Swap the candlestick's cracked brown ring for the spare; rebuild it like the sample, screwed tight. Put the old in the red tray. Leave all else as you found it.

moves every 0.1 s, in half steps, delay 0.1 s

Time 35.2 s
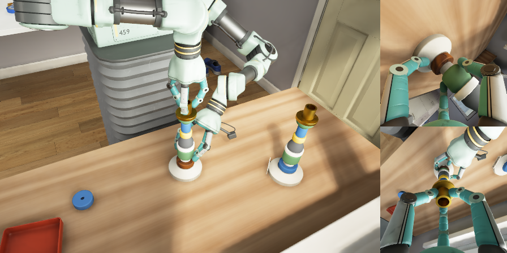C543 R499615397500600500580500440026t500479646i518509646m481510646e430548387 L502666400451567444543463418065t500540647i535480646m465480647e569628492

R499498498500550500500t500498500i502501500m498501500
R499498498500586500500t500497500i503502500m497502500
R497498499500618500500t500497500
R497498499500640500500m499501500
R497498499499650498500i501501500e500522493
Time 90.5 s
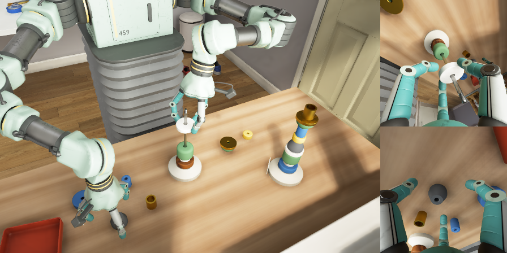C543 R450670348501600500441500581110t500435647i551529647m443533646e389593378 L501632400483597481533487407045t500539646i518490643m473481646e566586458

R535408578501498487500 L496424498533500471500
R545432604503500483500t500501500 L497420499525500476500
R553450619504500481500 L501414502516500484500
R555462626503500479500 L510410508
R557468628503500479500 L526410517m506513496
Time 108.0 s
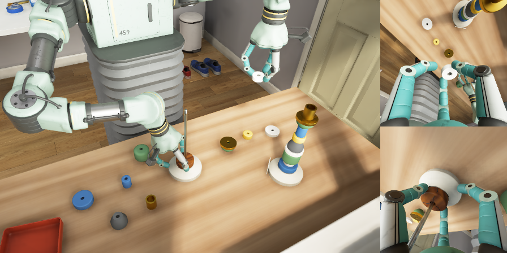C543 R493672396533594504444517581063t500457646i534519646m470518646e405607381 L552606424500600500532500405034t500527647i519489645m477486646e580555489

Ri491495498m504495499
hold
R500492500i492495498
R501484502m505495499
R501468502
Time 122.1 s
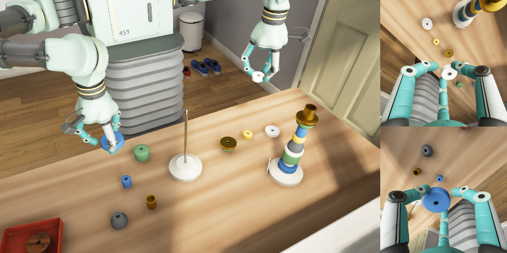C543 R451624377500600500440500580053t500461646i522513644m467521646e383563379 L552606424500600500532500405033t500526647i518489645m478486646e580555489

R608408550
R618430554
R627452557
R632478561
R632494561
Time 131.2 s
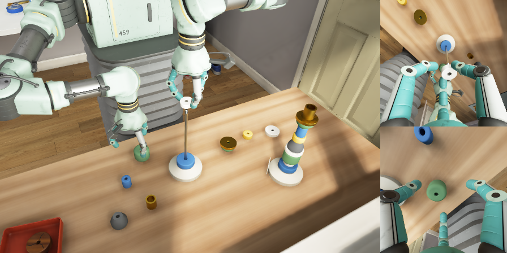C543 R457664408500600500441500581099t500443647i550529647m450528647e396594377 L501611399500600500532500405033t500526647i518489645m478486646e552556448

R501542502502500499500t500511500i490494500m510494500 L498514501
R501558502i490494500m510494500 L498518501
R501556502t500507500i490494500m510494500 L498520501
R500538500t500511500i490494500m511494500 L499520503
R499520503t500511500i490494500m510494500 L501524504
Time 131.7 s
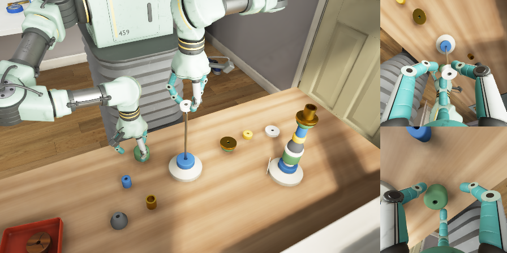C543 R458673408500600501441500581071t500455647i537521647m463521647e395599378 L501614399500600500532500405033t500526647i518489645m478486646e552558447

R499506503t500507500i496498500m505498500 L503534505
Rt500501500i496498500m501500500 L503544505497500502500
Rt500503499i497498499m505497498 L504554507488500511500
Rt500507498i493496498m509493497 L504560507476500521500e555586533
Rt500508498i492495497m510492497e506494498 L506562508467500529500e571606549
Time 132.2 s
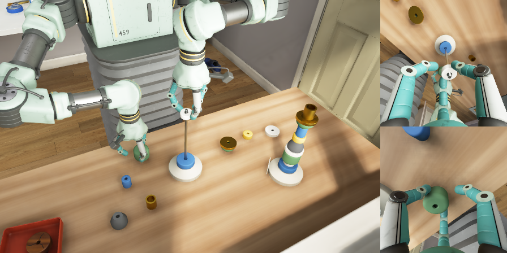C543 R458674408501600500441500581054t500463647i529516646m470519646e395601379 L502622399498600497532498405033t500526647i518489645m478486646e554563448

Rt500509498i493496498m509492497 L506564508463500534500
Rm508491497 L506562508463500534500
L503564508463500532500
Rm507490497 L502570506472500523500
L501578504483500514500
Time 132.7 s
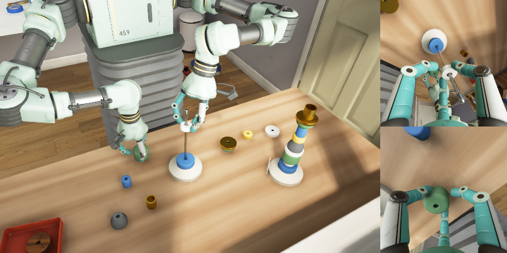C543 R458674408501600500441500581047t500465646i521512644m472519646e396600379 L502634399477594474534483408033t500526647i518489645m478486646e567584459

L499588503
L499594503
Rm507489497 L498598501498500501500
L499598503
L499590503
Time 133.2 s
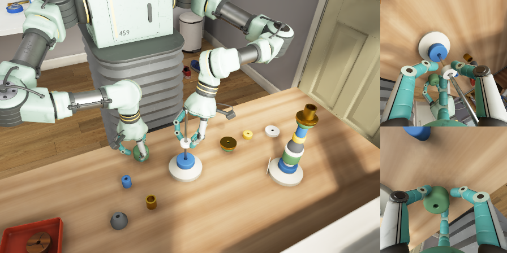C543 R458674408500600500441500581046t500465646i521512644m472519646e396600379 L502652399473591469535479409032t500525647i518489645m478486646e569599465

L499580503
L498560501
Rm506488497 L498542501
L498522501
hold
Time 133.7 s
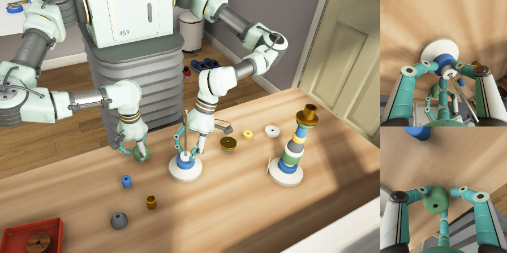C543 R458674408500600500441500581047t500464646i521512644m471518646e396600379 L502666399473591469535479409032t500525646i518489645m478486646e568608467

Lm505505498
Lt500496498i498501499m506505497
Lt500495498i497502499m507505497
Lt500494498i496502498m507506497
Li495503498m507506497
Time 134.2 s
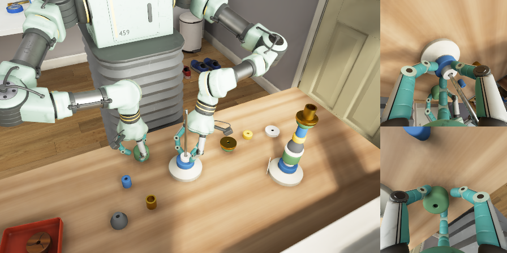C543 R458674408500600500441500581047t500464647i521512644m471518646e396600379 L502667399473591469535479409031t500525646i518490645m479486645e567609468

Lt500493498m508507497
hold
R498498501
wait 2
R498472501 L498500501500502500500t500497499i498501499m504504498
R498444501 Lt500499500i500500501m500501500
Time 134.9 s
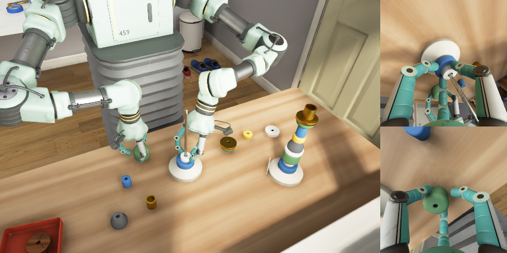C543 R458674408500600500441500581047t500464647i521512644m471518646e396600379 L502666399473591469535479409030t500525646i518490644m480486645e567609468

R500404500 Lt500501500i501499500m499499500
R504376499 Lt500503500i503499500m497499500
R508356497 Lt500504500i503498500m496498500
R512348497 L499496503t500508500i509495501m492496501
R517346496 L509482513t500515500i516491501m482491501
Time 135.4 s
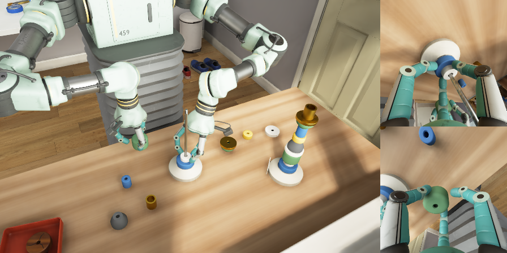C543 R459655407501600500441500581047t500464647i521512644m471518646e396585376 L502667399472591469534479408038t500529647i521488645m477485645e567609468

R519346497 L523466528t500521500i522488502m476488501
R522346497 L542446549500498500500t500525500i524486501m476487500
R524346496 L560438568t500521500i521488500m482491500
R530348494 L579446582502498499500
R539354491 L592464588505500497500m496498500
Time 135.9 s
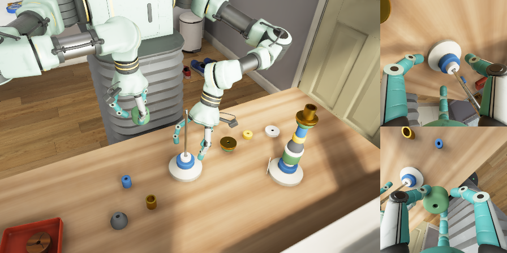C543 R462628406501600500441500581047t500464647i521512644m471518646e398570377 L507661405473591469535479409100t500558647i549472647m449470647e573605473

R569380481 L606486583509500492500
R597412472 L614500573512500489500i501499500
R621452462 L623510565516500487500
R631482456 L625516558517500486500
R620500461 L625518558519500485500
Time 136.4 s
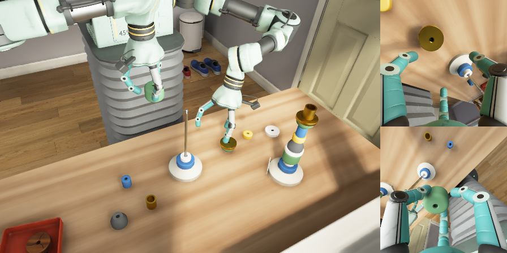C543 R476607402500600501441500581047t500464647i521512644m471518646e409554380 L527657420477594474535482408111t500564647i555468647m445468647e583598492

R599504468 L625518558518500483500
R562504481 L623516558518500483500e516466552
R529500490 L623516558518500483500
L624516557518500483500
L624516557518500483500
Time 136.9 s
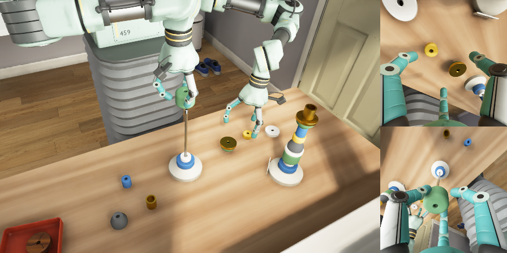C543 R494607396500600501441499581047t500464647i521512644m471518646e425553383 L552662432487598485533490406111t500564647i555468647m445468647e587592505

L623516555518500483500
R498498501 L620516554516500484500
L604514548514500486500
L584510540512500489500
L551504526509500492500
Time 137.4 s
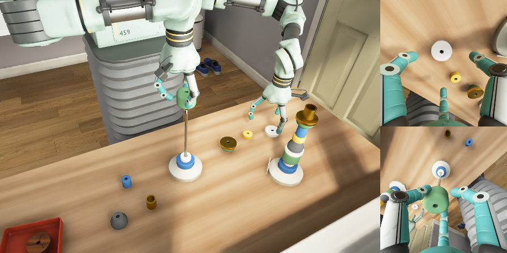C543 R495607396500600500441500581047t500464647i521512644m471518646e425553383 L577665443497600496532498405111t500564647i555468647m445468647e588589513

L526500514
Rm506489498
hold
hold
hold
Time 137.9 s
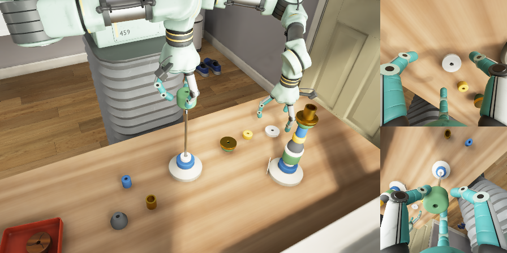C543 R495607396500600500441500581048t500464647i521512644m469517647e425553383 L583666446500600500532500405111t500564647i555468647m445468647e588588514

hold
hold
R496498501m509490497 L493496497
hold
hold
hold
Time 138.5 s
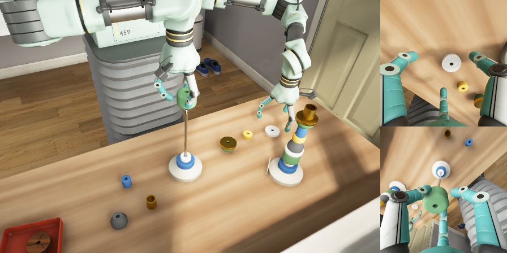C543 R495607396500600500441500581048t500464647i521512644m469517647e425553383 L583666446500600500532500405111t500564647i555468647m445468647e588588514

hold
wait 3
R495504503 L497510499t500491500i493504500m507504500
R496512505498500501500 L497526499t500488500i490506500m510506500
R496518505 L498544497i490506500m510506500
R497520502 L498554497t500494500i490506500m510506500
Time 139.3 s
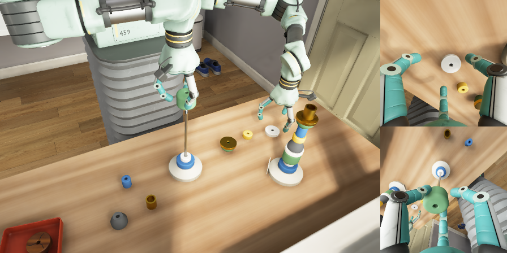C543 R495608396500600500441500581048t500464647i521512644m469517647e425554383 L583669445500600500532500405094t500554647i548472647m452472647e588589513

R497522502m510491496 L499552498i490506500m510506500
R497524502 L497544499t500496500i490506500m510506500
R496534501 Lt500494500i490506500m511506500
R496542501 Lt500489500i495503500m505503500
R496552501 Lt500488500i496502500m505503500
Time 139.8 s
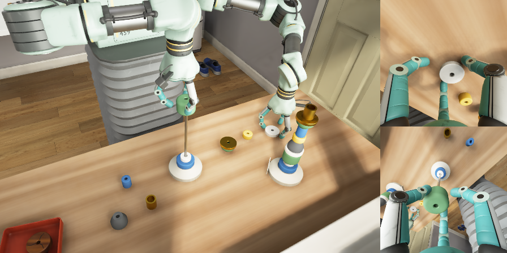C543 R495615396500600500441500581047t500464647i521512644m470518647e425558382 L583678445500600500532500405064t500544647i533481647m467481647e587594511

R496556501501500497500 L498500501t500499499m503502499
R496562501502500484500 Lt500497499i491505498m509505498
R493562500503500469500m508490497 Lt500494498i488507497m513508497
R491562501506500458500 Lt500491498i490506497
R490562499504500452500 Lt500490498i493504498m508507498
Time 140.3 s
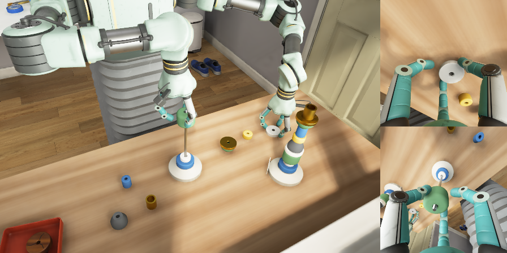C543 R495626396508600501441504581047t500464647i521512644m470518647e422566380 L583678445500600500532500405051t500540646i523486645m472482646e587594511

R491562501505500453500 Lm507508498
R493566500504500456500 Lt500492499m506509498
R494572502503500469500
R496582501
R497590502 Lm505510498
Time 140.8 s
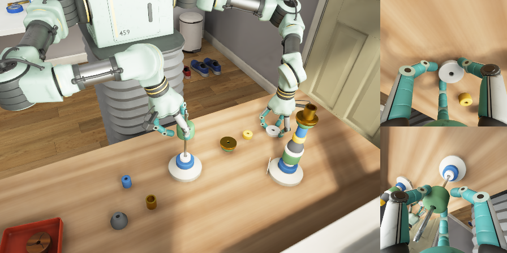C543 R494639396535594504444518581047t500464647i521512644m470518647e406586376 L583678445500600500532500405047t500540647i519489643m473482646e587594511

R497594502
R497586502
R497576502 Lm505511497
R498558501
R497540502m507489497
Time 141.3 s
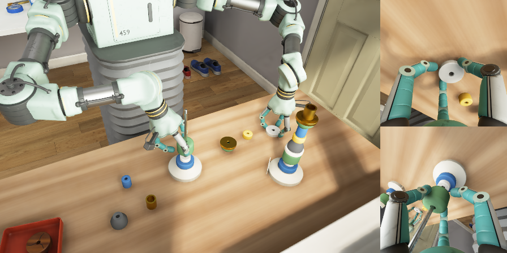C543 R494657396537593504444518581047t500464647i521512644m470518647e404600379 L583678445500600500532500405047t500540647i519489643m473482646e587594511

hold
hold
R498502501
hold
hold
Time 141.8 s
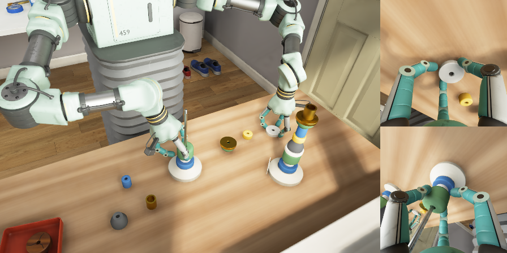C543 R494660396537593504445519581047t500464647i521512644m470517647e404602379 L583678445500600500532500405047t500540647i519489643m472483646e587594511

hold
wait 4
R497500499500498500500t500504499m504495499 L497476499
Rt500501500m501500500 L497448499
Rt500498500i501501500m499501500 L493410497
R498498501500498500500t500497500i503502500m498501500 L485382496
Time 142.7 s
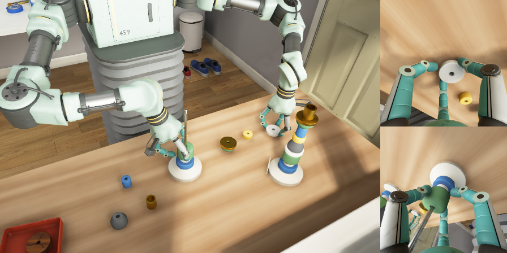C543 R494660396537593504444519581048t500464647i521512644m470518647e404602379 L583676445500600500532500405047t500540647i519489643m472483646e587593511

Rt500496500i504502500m497501500 L465372483
R496494501t500493500i512507502m493503500 L442374471
R483480499t500485500i519511503m487507500 L420384460
R462464497500502500500t500480500i524514502m482510500 L407394454
R433446494t500487500i518511501 L399400450
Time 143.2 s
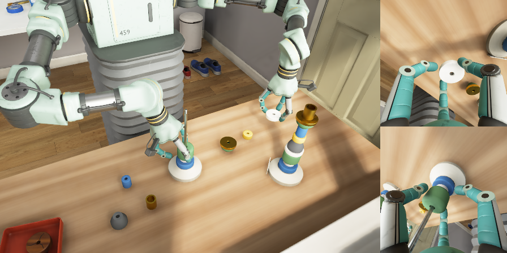C543 R493659396537593505443518580077t500450647i536521647m459524647e402600379 L575651440500600500532500405047t500540647i519489643m472483646e588582508

R406440488i511506500m492504499 L396402449
R388450476499502503500 L395402447e481448414
R381472459500500507500 L395402447e476446410
R395498433498500516500i501501500 L395404447
R413518409497500521500 L395404447
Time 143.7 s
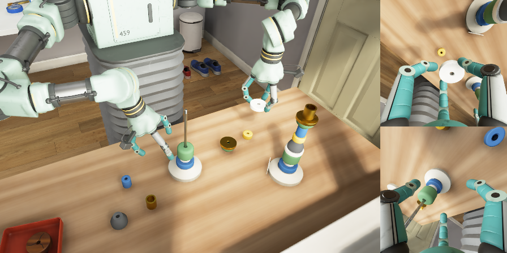C543 R477651392536593504444518581102t500441647i551529647m449529647e387595378 L557635431500600500532500405047t500540647i519489643m472483646e585575495

R428532392498500526500 L397406446
R435540385497500528500 L397408446
R437540384497500528500 L394412446
R438540382496500529500 L386424444
R438540385496500529500 L379444441
